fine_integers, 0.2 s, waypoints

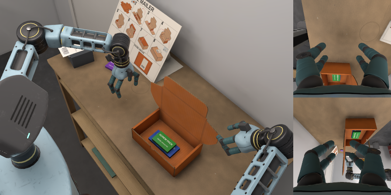R 593 -221 210, 3 64 -76, -100 -4 -7, 36, tips 19 -26 131, 19 26 131, -19 26 131, -19 -26 131. L 495 235 120, 0 -1 -100, 99 14 0, 77, tips 19 47 131, 19 -47 131, -19 -47 131, -19 47 131. Base. Camera 83 -454 1018, 39 50 -77, 79 -61 0
59274,-22135,20997,-18513,17445,6084,3550,1859,-2600,13108,1857,2570,13120,-1857,2602,13108,-1857,-2578,13117,49452,23519,11976,20513,23672,-169,7721,1853,4665,13110,1857,-4675,13132,-1857,-4651,13121,-1857,4688,13133,0,0,0

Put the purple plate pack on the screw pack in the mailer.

59274,-22176,20996,-18467,17525,6071,3608,1859,-2626,13045,1857,2608,13127,-1857,2571,13138,-1857,-2586,13146,52152,30280,11976,20055,24190,-47,7670,1854,4655,13103,1857,-4656,13120,-1857,-4666,13114,-1857,4630,13130,3,-20,-8
